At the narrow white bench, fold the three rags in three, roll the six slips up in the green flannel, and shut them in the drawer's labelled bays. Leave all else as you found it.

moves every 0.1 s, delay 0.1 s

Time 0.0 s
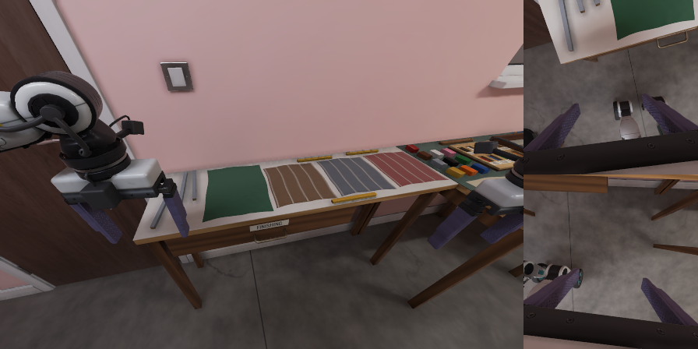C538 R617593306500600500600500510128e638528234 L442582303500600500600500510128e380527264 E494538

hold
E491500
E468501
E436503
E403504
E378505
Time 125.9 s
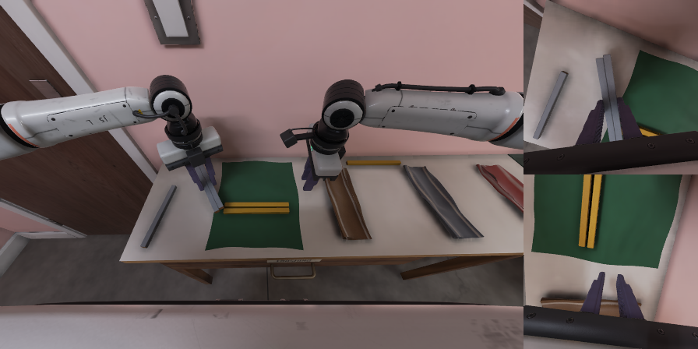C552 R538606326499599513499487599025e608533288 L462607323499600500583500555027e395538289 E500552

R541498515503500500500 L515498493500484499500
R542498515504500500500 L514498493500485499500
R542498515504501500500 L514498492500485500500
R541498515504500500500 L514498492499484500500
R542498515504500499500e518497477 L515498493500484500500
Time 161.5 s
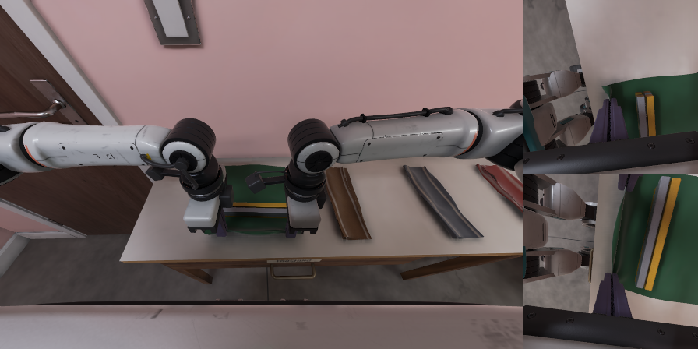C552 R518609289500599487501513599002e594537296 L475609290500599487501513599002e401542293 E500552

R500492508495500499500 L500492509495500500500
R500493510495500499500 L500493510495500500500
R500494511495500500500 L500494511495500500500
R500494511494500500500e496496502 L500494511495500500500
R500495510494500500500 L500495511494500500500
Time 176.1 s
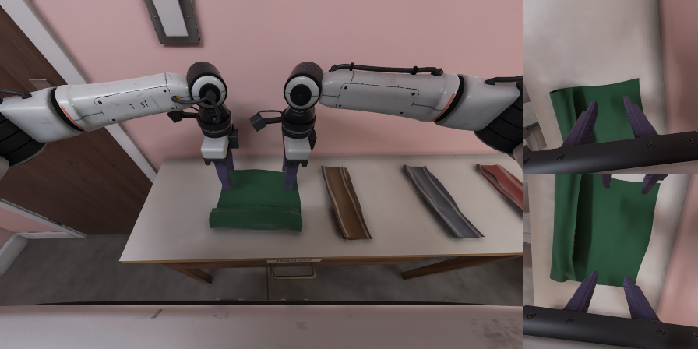C552 R519605329500600499501501600053e587533299 L476606330500600499501501600054e409538297 E500552

R501517525 L501517524
R500517524500500501497 L500517524501500500497
R500515523 L500515522
R500509514501500500497 L500509514500500500497
hold
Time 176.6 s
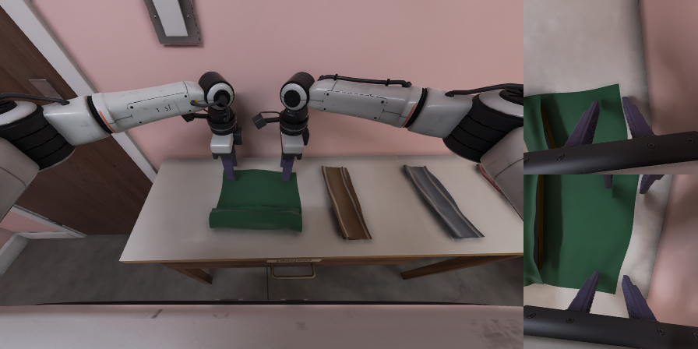C552 R519613341500600499501501600044e583538300 L476613341500600499501501600044e414541299 E500552

R500499500501500500497 L500500500501500500497
hold
hold
R500500500
R500502500 L500501500
R500504499 L500503500
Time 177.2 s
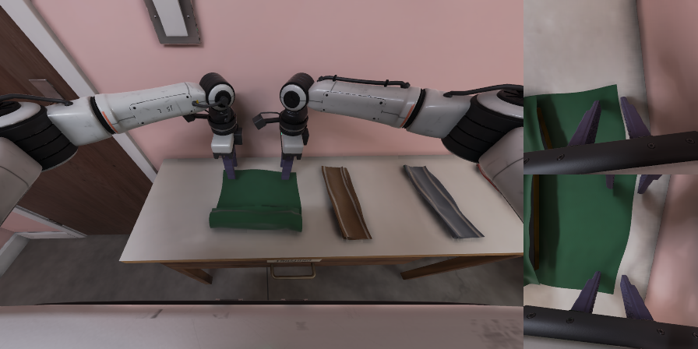C552 R519613341500600500501500600041e582538301 L476614342500600500501500600042e415541299 E500552

R500506498 L500506500
R500506498 L501506500
R501506498 L501506500
R501506499 L500506500
R500505499 L500505500
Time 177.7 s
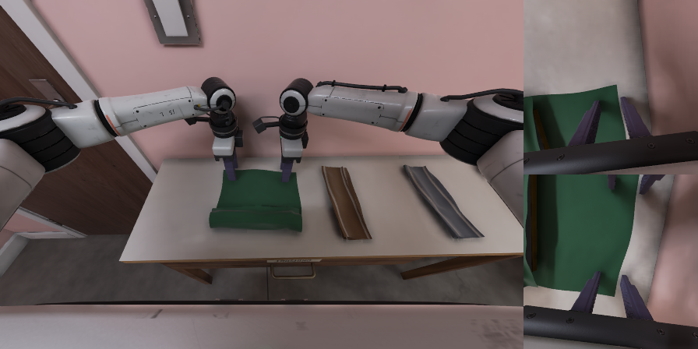C552 R520616340500600500501500600041e583540300 L477617342500600500501500600042e415543299 E500552

hold
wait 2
R500502500500500500496 L500501500500500500496
hold
L500501500500500500496
hold
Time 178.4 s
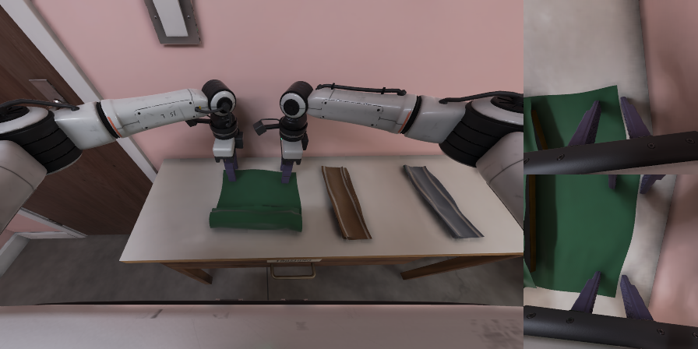C552 R520617340500600500501500600041e583540300 L477617342500600500501500600041e415543299 E500552

R500502500500500500496
L500501501500500500496
R500502501500500500496
L500501500500500500496
R500502501501500500496
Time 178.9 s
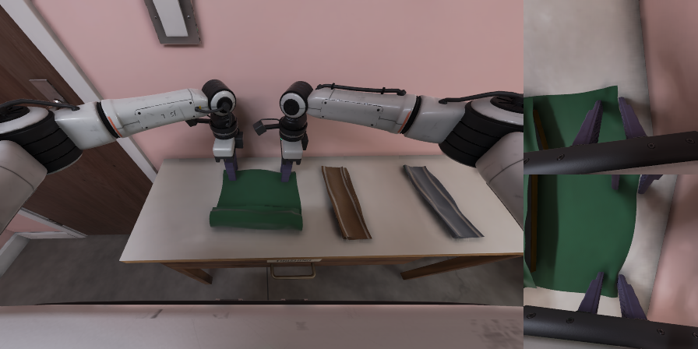C552 R519617340500600499501501600029e583540301 L477617342500600499502501600030e415543299 E500552

L500501501500500500496
R501502500500500500496
L500501501500500500496
R501502501500500500496
L500501500501500500496
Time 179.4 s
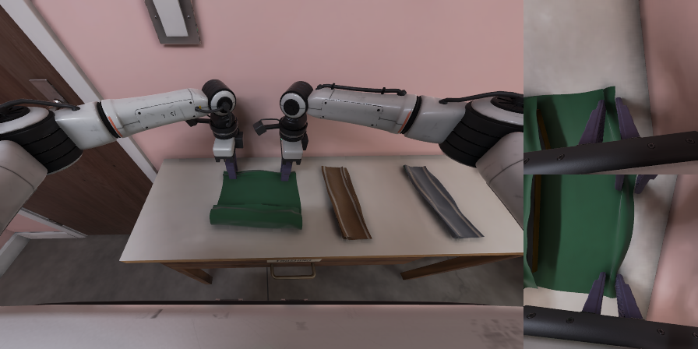C552 R519617340500600500501500600018e583540300 L477617342500600499502501600022e416543299 E500552

R500502501500500500496
L500501500500500500496
R500502500500500500496
L500501501500500500496
R501502501501500500497
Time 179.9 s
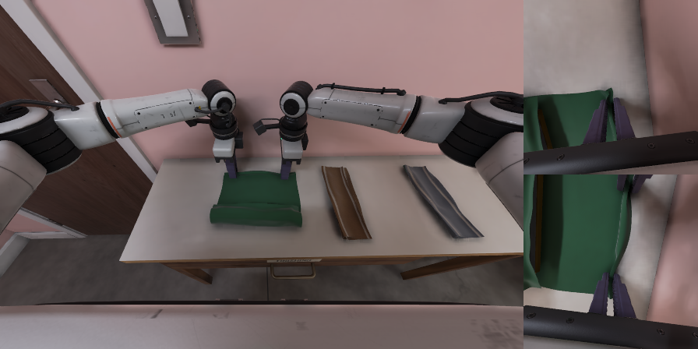C552 R519617340500600499501501600010e583540301 L477617342500600500502500600010e415543299 E500552

L500501501500500500497
R501502500500500500497
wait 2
L500501500500500500497
hold
R500502500500500499505
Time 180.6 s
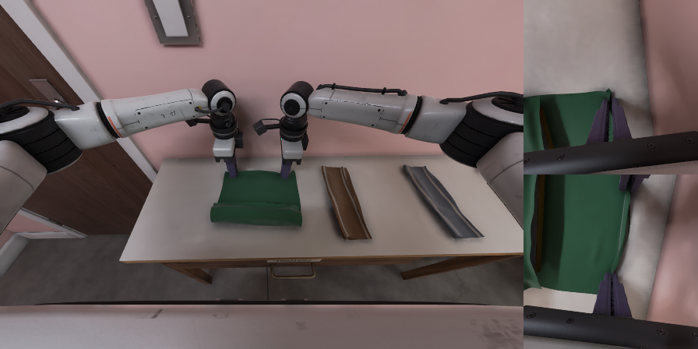C552 R519617340499600500501500600002e583540300 L477617342500600500502500600008e415543299 E500552

hold
hold
hold
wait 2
R500491496500502500500 L500491496500501500500
R500481491500503500500e506487499 L500480492500502500500
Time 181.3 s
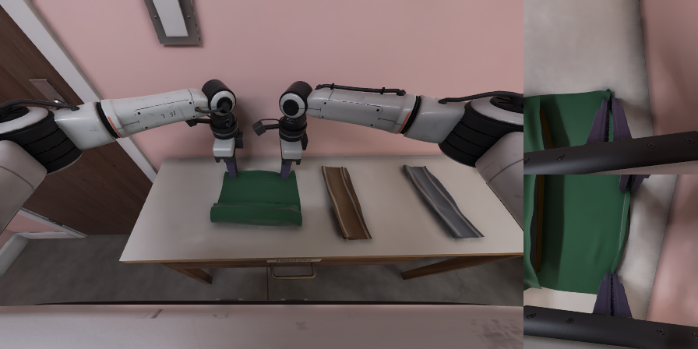C552 R519617340500600500501500600002e583539300 L477617341500600499502501600007e415542299 E500552

R500477488 L500477489500502500500
R500481487 L500481487
R500484487 L499484486
R499483486 L499484486
R499485483 L499485484
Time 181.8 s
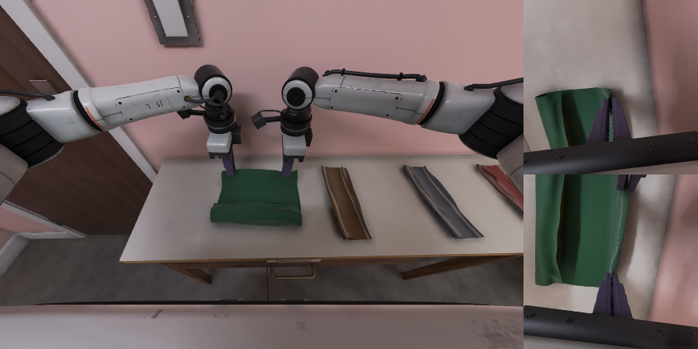C552 R519606333500600501504499600002e587533299 L476606335500600500504500600007e411538298 E500552

R499488481 L499488481
R500489480 L499489480
R500490479 L499489479
R499493477 L499492477
R499495475e504495498 L500496475
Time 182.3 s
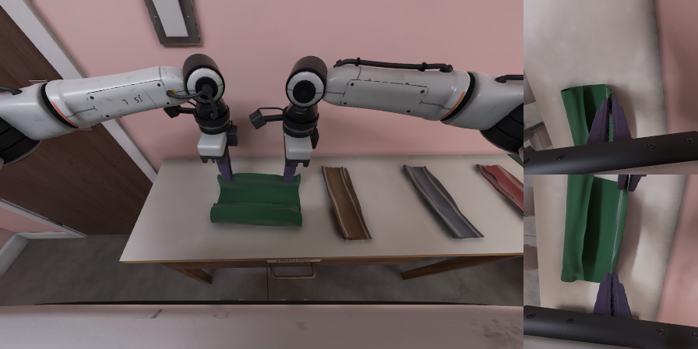C552 R519600323500600501504499600002e590531298 L476600325500600500504500600007e407535296 E500552

R499496474e504494498 L499497474
R499497473e504497498 L499497473500500500500
R499500474501500500500e504498498 L499500474501500500500
R499503476502500500500 L499503475502500500500
R499504476502500500500 L499503476503500500500
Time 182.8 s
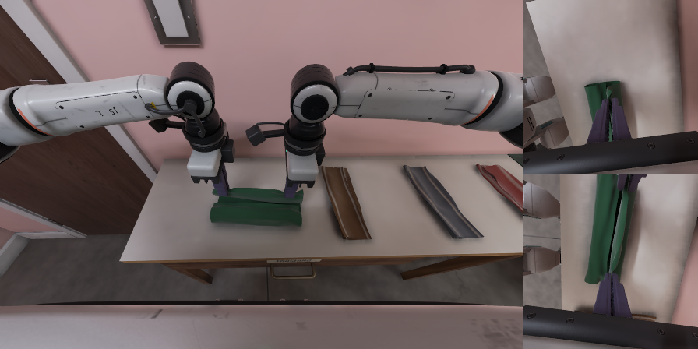C552 R518598309500600502504498600002e593529297 L475598311500600501504499600007e402535294 E500552

R499504476503500500500 L499504477503500500500
R499505478503500500500 L499506478503500500500
R499507481503500500500 L500507481503500500500e499499499
R499508482503500500500 L500508482502500500500
R499508483502500500500 L499507483502500500500
